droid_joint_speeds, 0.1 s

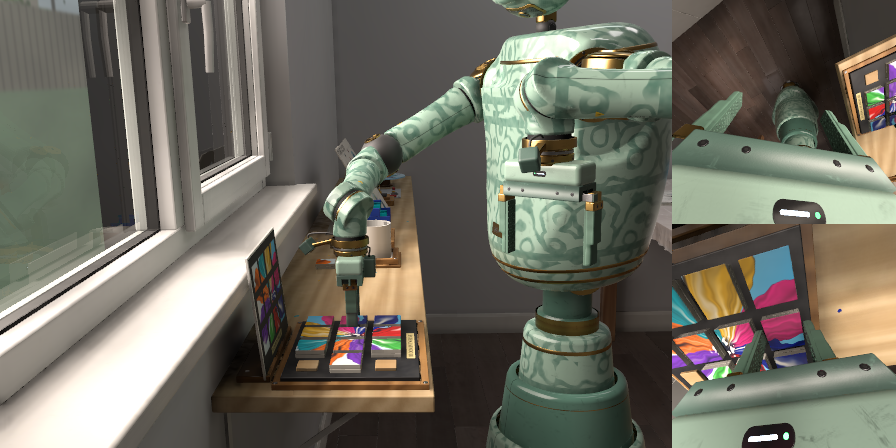R joints 69 -1 -90 66 -144 96 55, 458 48 39, 0 0 -100, -26 -97 0, 53. L joints 102 107 -95 135 -127 112 -153, 259 437 239, 0 0 -100, 57 -82 0, 110. Torso joints 369. Base. Camera 696 1330 480, -16 -97 -20, -98 17 -4

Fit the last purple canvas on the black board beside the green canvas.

[0.31, 0.16, 0.05, 0.45, 0.10, 0.35, 0.14, 0.52, 0.00, 0.00, 0.00, 0.00, 0.00, 0.00, 0.00, 0.00, 0.000, 0.000, 0.000, 0.00]
